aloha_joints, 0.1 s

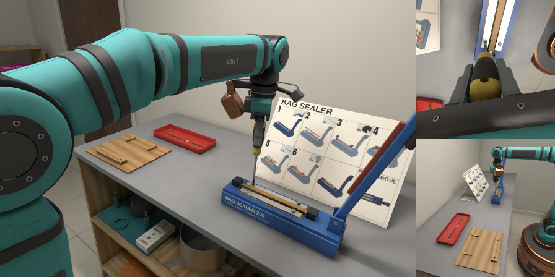R joints 19 -2 93 -1 89 -116, 609 -186 222, 0 -1 -100, -99 -13 1, 33. Base. Camera -42 -281 518, 85 32 -42, 36 -93 2
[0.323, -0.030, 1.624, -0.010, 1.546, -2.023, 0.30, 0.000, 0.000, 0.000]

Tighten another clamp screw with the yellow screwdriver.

[0.324, -0.029, 1.628, -0.006, 1.544, -1.378, 0.21, 0.000, 0.000, 0.000]
